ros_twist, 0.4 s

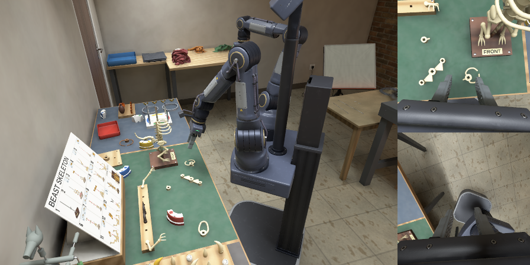R 280 -369 394, 0 -1 -100, -89 -45 0, 40. L 358 184 149, 30 19 -94, 52 -85 -1, 44. Base. Camera -184 1118 849, 40 -76 -51, -90 -44 -5

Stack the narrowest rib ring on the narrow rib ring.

right_twist: {linear: {x: 0.000, y: 0.000, z: 0.000}, angular: {x: 0.00, y: 0.00, z: 0.00}}
right_gripper: {position: 0.040}
left_twist: {linear: {x: -0.008, y: -0.057, z: -0.143}, angular: {x: -0.12, y: 0.12, z: 1.03}}
left_gripper: {position: 0.044}
cmd_vel: {linear: {x: 0.000, y: 0.000}, angular: {z: 0.000}}
